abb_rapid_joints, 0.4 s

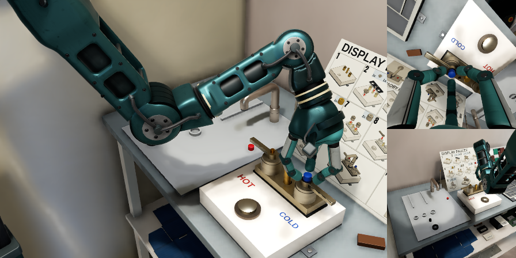R joints 30 23 94 -36 -95 -128, 428 -281 129, -2 -1 -100, 5 100 -1, 24, tips 0 -21 152, 18 10 152, -18 10 152. Torso joints 802. Base. Camera -131 -602 693, 52 61 -59, 74 -67 -4
MoveAbsJ [30.2,22.6,94.4,-36.0,-95.2,-128.3], vmax, fine, tool0;
g_MoveTo 24.3;
Set_thumb [0.0,-20.7,152.0];
Set_index [17.6,10.2,152.4];
Set_middle [-17.6,10.1,152.3];
Set_torso [801.7];
Set_base [0.0,0.0,0.0];

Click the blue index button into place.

MoveAbsJ [30.4,23.3,95.7,-36.0,-96.7,-129.6], vmax, fine, tool0;
g_MoveTo 24.4;
Set_thumb [0.0,-20.2,152.0];
Set_index [17.9,10.0,152.4];
Set_middle [-17.6,9.8,152.3];
